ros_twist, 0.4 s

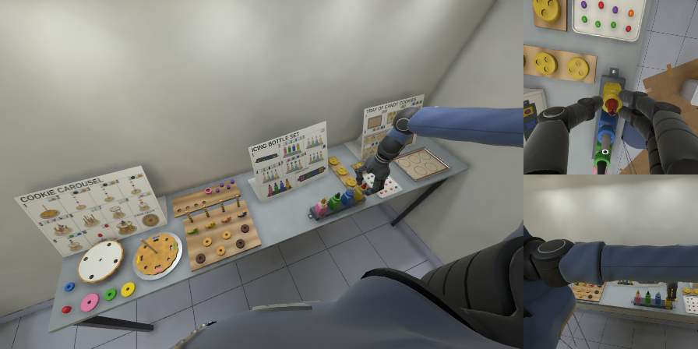R 560 -628 116, 1 1 -100, -98 -19 -1, 24, tips 0 -24 176, 15 22 178, -15 23 178. Base. Head -15 50. Camera 138 -22 885, 61 -16 -77, -26 -97 0

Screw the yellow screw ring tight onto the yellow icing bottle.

twist: {linear: {x: -0.001, y: -0.004, z: 0.000}, angular: {x: 0.00, y: 0.01, z: -1.79}}
gripper: {position: 0.009}
thumb: {thumb_x: 0.000, thumb_y: 0.000, thumb_z: 0.000}
index: {index_x: 0.000, index_y: 0.000, index_z: 0.000}
middle: {middle_x: 0.000, middle_y: 0.000, middle_z: 0.000}
cmd_vel: {linear: {x: 0.000, y: 0.000}, angular: {z: 0.000}}
head: {pan: 0.00, tilt: 0.00}
